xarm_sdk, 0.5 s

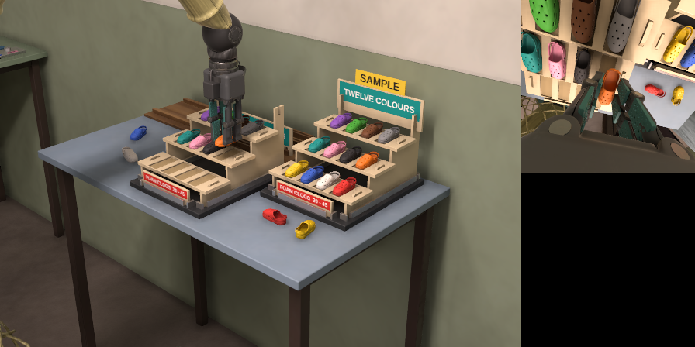R 666 -362 154, 0 -1 -100, 9 -100 1, 26. Base. Camera -282 -1617 793, 58 69 -43, 76 -65 -2
arm.set_servo_cartesian([666.0, -362.4, 153.7, 179.7, 0.2, 5.2])
arm.set_gripper_position(195)
base.move(0.0, 0.0, 0.0)

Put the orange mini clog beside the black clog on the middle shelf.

arm.set_servo_cartesian([671.4, -352.1, 130.2, 180.1, -0.1, 5.6])
arm.set_gripper_position(173)
